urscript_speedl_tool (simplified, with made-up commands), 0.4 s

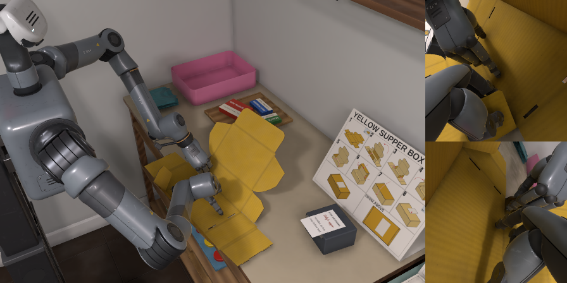R -55 1107 1110, 35 93 12, -26 -3 96, 73, tips 17 -14 121, 29 107 123, 6 44 75, -13 40 67. L -107 1081 1238, 18 91 38, -59 -21 78, 6, tips 16 -41 119, 26 -76 129, 6 -50 125, -13 -48 121. Base. Camera 1123, -4 61 79, 100 6 0

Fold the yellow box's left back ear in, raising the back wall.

right: speedl(in_tool([0.000, 0.000, 0.000, 0.00, 0.00, 0.00]), a=5)
right: rq_move(101)
right: set_thumb([0.000, 0.000, 0.000])
right: set_index([0.000, 0.000, 0.000])
right: set_middle([0.000, 0.000, 0.000])
right: set_ring([0.000, 0.000, 0.000])
left: speedl(in_tool([0.001, -0.001, 0.004, 0.00, 0.00, 0.00]), a=5)
left: rq_move(255)
left: set_thumb([0.000, 0.000, 0.000])
left: set_index([0.000, 0.000, 0.000])
left: set_middle([0.000, 0.000, 0.000])
left: set_ring([0.000, 0.000, 0.000])
set_base([0.000, 0.000, 0.000])
